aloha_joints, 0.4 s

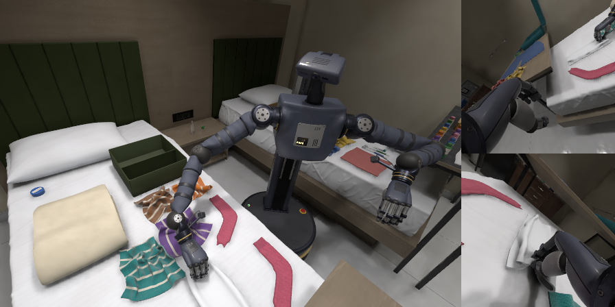R joints 37 55 -51 56 134 -45 -88, 592 -401 598, 24 24 -94, 67 66 34, 0, tips 15 37 125, 22 52 126, 2 49 127, -13 47 122, -28 49 110. L joints 38 78 -35 138 61 -52 32, 448 219 853, 23 -13 -97, -84 48 -26, 43, tips 15 -18 124, 21 -75 126, 4 -76 125, -13 -76 122, -27 -78 110. Torso joints 520. Base. Camera 1015 -323 1437, -83 -3 -56, -8 99 7
[0.656, 1.369, -0.618, 2.409, 1.067, -0.907, 0.550, 0.44, 0.015, -0.018, 0.124, 0.021, -0.075, 0.126, 0.004, -0.076, 0.125, -0.013, -0.076, 0.122, -0.027, -0.078, 0.110, 0.641, 0.952, -0.886, 0.983, 2.340, -0.793, -1.534, 0.00, 0.015, 0.037, 0.125, 0.022, 0.052, 0.126, 0.002, 0.049, 0.127, -0.013, 0.047, 0.122, -0.028, 0.049, 0.110, 0.520, 0.000, 0.000, 0.000]

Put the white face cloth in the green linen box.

[0.656, 1.368, -0.618, 2.409, 1.067, -0.907, 0.550, 0.44, 0.015, -0.018, 0.124, 0.021, -0.075, 0.126, 0.004, -0.076, 0.125, -0.013, -0.076, 0.122, -0.028, -0.077, 0.109, 0.675, 0.986, -0.918, 1.046, 2.291, -0.774, -1.442, 0.00, 0.021, 0.080, 0.101, 0.018, 0.026, 0.113, 0.006, 0.035, 0.119, -0.013, 0.047, 0.122, -0.028, 0.050, 0.110, 0.520, 0.000, 0.000, 0.000]
